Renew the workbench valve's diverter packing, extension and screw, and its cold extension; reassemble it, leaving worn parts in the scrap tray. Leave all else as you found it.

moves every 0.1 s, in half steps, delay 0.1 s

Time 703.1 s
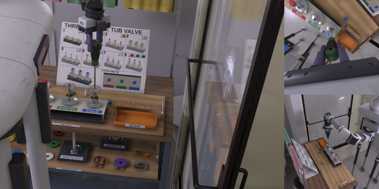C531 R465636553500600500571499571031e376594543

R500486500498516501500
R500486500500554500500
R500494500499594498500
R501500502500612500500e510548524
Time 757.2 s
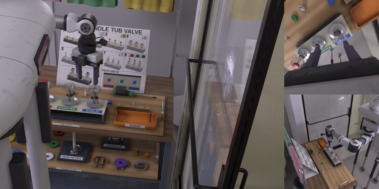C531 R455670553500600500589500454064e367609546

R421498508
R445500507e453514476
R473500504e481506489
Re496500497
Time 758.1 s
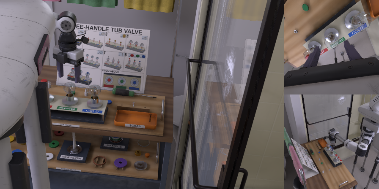C531 R440669555500600500589500454067e350610539

R501544497
R500544500
R500538500
R500528500
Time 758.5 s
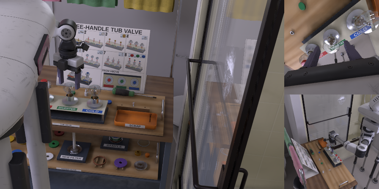C531 R440677555500600500589500454067e350614540

R500516500
hold
hold
R500500500500500500475
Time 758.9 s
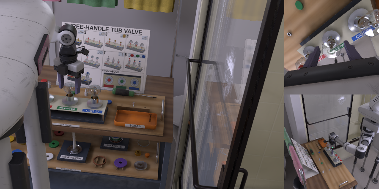C531 R440682555500600500589500454067e350616540

hold
hold
hold
hold
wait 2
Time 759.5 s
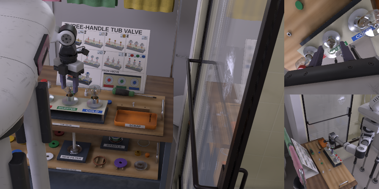C531 R440682555500600500589500454047e350616540

hold
R500500500500500500495
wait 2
R500476500
R500454500
R500442500
R497444504
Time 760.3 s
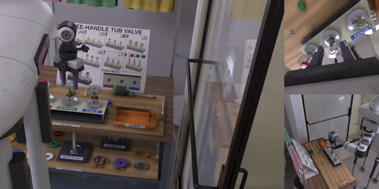C531 R440677555500600500589500454046e350613539

R487468520
R474498537
R461524553
R457540561
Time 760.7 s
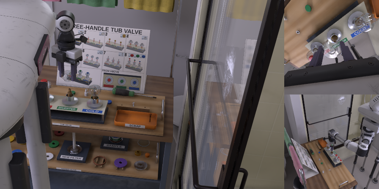C531 R437670559500600500589500454046e348611538

R454548565
R454548565
R457554561
R462562554
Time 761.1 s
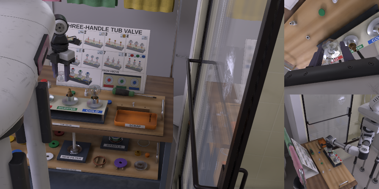C531 R427679573500600500589500454046e344617536

R473570540e495546504
R481572525
R491560513
R497540504
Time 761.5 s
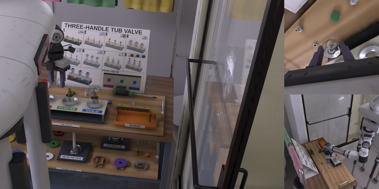C531 R421694582500600500589500454046e342626537

R502520499
hold
hold
hold
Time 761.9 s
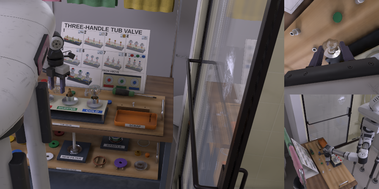C531 R421700582500600500589500454046e343629537

hold
R498522501
R498542501
R500542500
R500528500
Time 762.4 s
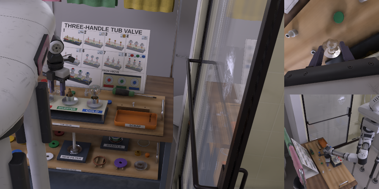C531 R421705582500600500589500454046e343631537

R500514500
hold
hold
R500500500
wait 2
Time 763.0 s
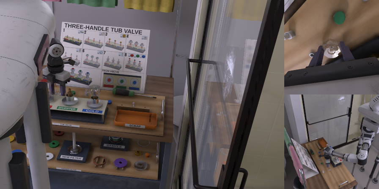C531 R421708582500600500589500454046e343633538

hold
R500500500500500500510
hold
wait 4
R500476500
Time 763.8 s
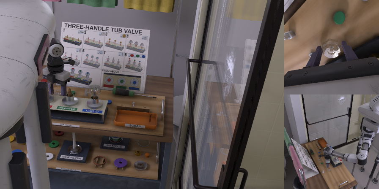C531 R421708582500600500589500454056e343633538

R502450499
R503422496
R508408489500500500495
R518406473
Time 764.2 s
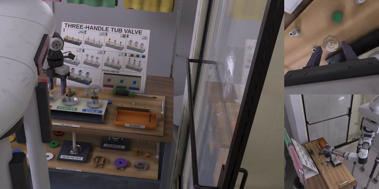C531 R421698582500600500589500454056e343628537

R530416456498500501488
R544436440
R553454427500500500493
R555470422
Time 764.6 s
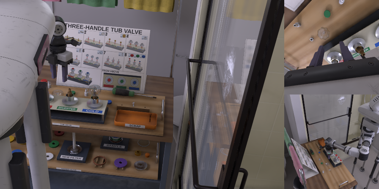C531 R429679571500600500589500454038e345616537

R552478425500500500497
R542486441
R529490459e516496510
R514494480497500499500
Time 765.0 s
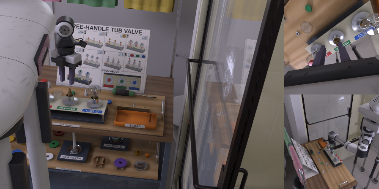C531 R438675558500600501589501454034e349613538

hold
hold
hold
hold
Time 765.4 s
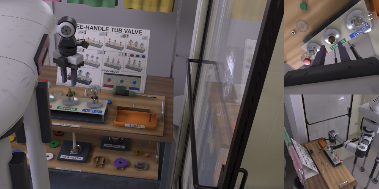C531 R440674555500600500589500454034e350613539

R502518499
R502534499
R500542500
R500542500
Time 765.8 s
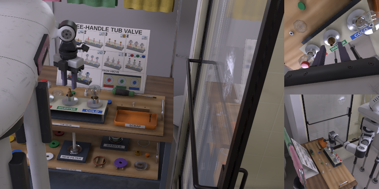C531 R440679555500600500589500454034e350615540

R500538500
R500530500
R500518500
hold
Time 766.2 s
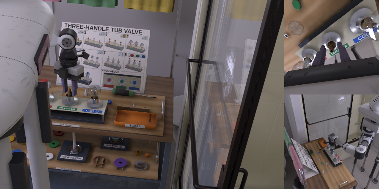C531 R440686555500600500589500454034e350618541

hold
R500498500500500500478
hold
R500500500
hold
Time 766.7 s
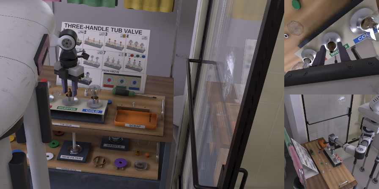C531 R440686555500600500589500454034e350619541

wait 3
R500500500500500500496
hold
hold
R500480500
